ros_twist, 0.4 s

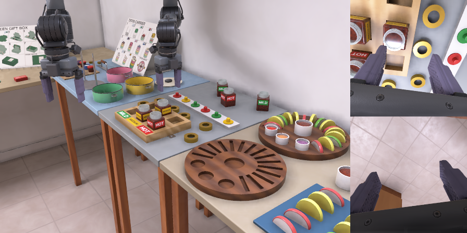R 546 -276 209, 5 0 -100, 49 87 3, 94. L 390 111 139, 1 0 -100, -22 98 -1, 68. Base. Camera 1561 -265 573, -86 29 -42, 33 94 -3

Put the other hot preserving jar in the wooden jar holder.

right_twist: {linear: {x: 0.000, y: 0.000, z: 0.000}, angular: {x: 0.00, y: 0.00, z: 0.00}}
right_gripper: {position: 0.094}
left_twist: {linear: {x: -0.026, y: 0.230, z: -0.018}, angular: {x: 0.01, y: 0.01, z: -0.19}}
left_gripper: {position: 0.068}
cmd_vel: {linear: {x: 0.000, y: 0.000}, angular: {z: 0.000}}
